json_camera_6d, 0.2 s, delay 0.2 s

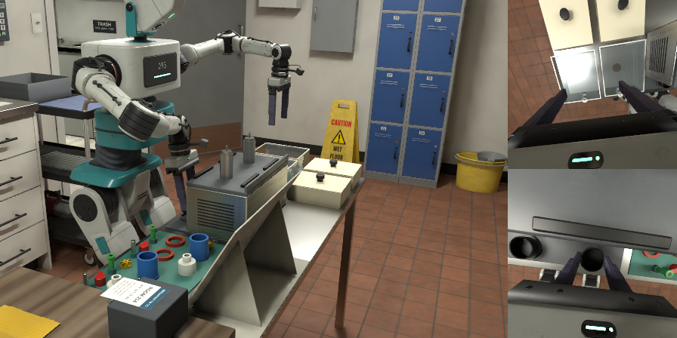R -208 112 1637, 14 96 24, -39 28 -88, 55. L 96 -200 2004, -3 95 32, -39 29 -87, 128. Base. Camera 687, 3 -95 -32
{"right": {"position": [-0.208, 0.112, 1.637], "rotation": [0.911, -0.026, -0.413, -0.390, 0.279, -0.877], "gripper": 0.055}, "left": {"position": [0.096, -0.200, 2.004], "rotation": [0.920, 0.153, -0.362, -0.392, 0.285, -0.875], "gripper": 0.128}, "base": [0.000, 0.000, 0.000]}

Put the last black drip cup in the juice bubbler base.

{"right": {"position": [-0.207, 0.123, 1.641], "rotation": [0.910, -0.028, -0.414, -0.389, 0.285, -0.876], "gripper": 0.040}, "left": {"position": [0.096, -0.200, 2.004], "rotation": [0.920, 0.153, -0.362, -0.392, 0.284, -0.875], "gripper": 0.128}, "base": [0.000, 0.000, 0.000]}
